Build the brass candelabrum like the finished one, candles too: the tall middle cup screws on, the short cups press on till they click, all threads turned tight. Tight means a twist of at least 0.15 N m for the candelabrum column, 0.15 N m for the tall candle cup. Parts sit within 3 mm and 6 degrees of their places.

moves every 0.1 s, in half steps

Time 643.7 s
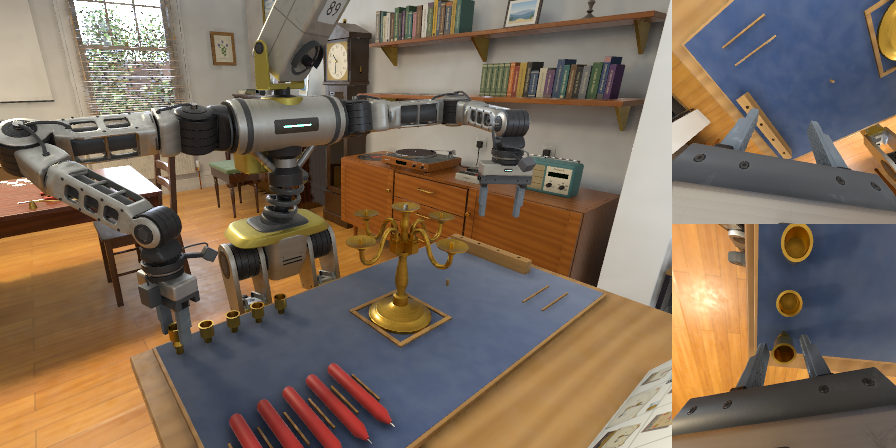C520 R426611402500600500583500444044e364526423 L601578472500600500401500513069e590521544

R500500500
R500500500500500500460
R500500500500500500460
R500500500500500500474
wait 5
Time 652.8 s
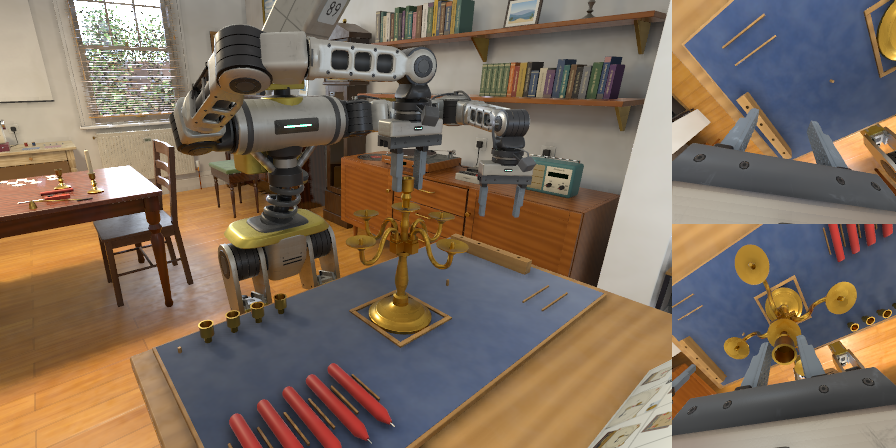C520 R536549430500600500413500451036e466492414 L601578472500600500401500513069e590520544

R500500500500386500500
R500500500500388500500
R500500500500388500500
R500502500500388500500
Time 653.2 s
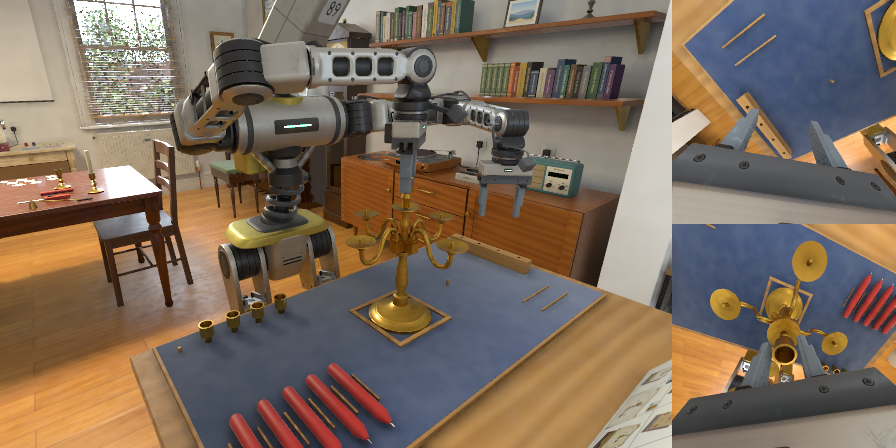C520 R536549430500600500477500403036e466497411 L601578472500600500401500513069e590520544

R500500500500388500500
R500500500500388500500e500510496
R500500500500386500500
R500502500500386500500
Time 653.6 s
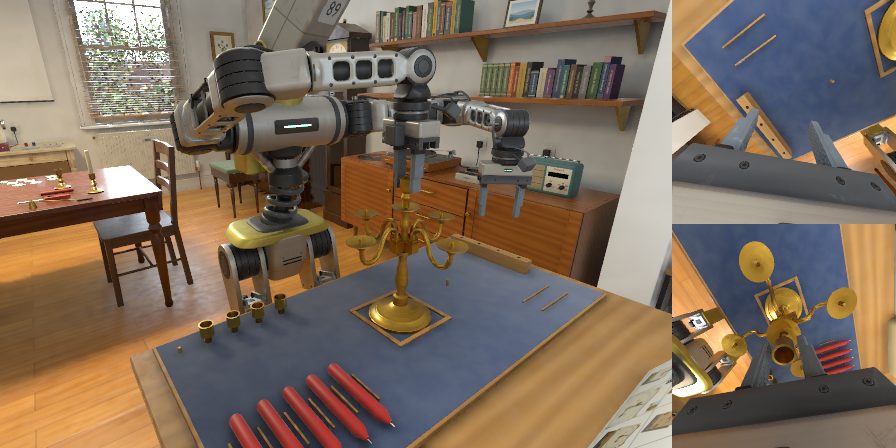C520 R536549430501600500556499417036e466500410 L601578472500600500401500513069e590521544

R500500500500388500500
R500500500500388502500
R500500500500388500500
R500500500500388500500
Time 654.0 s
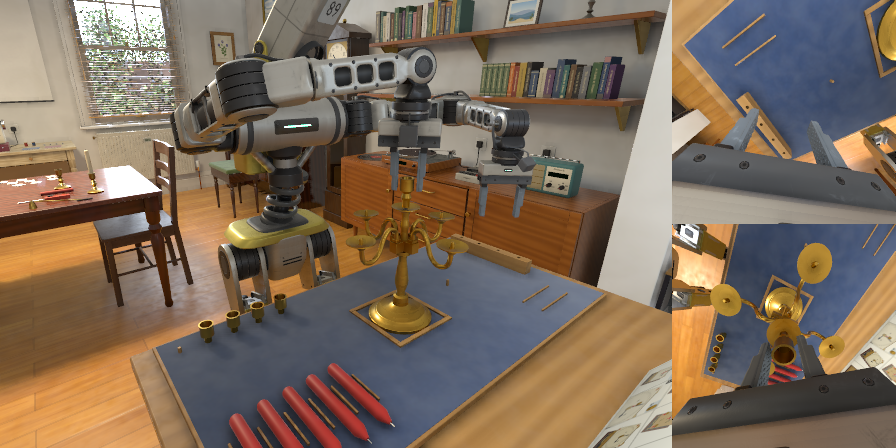C520 R536549430500600500599500484036e467503409 L601578472500600500401500513069e590521544

R500500498500386500500
R500500500500386502500
R500500500500388500500
R500500500500388500500
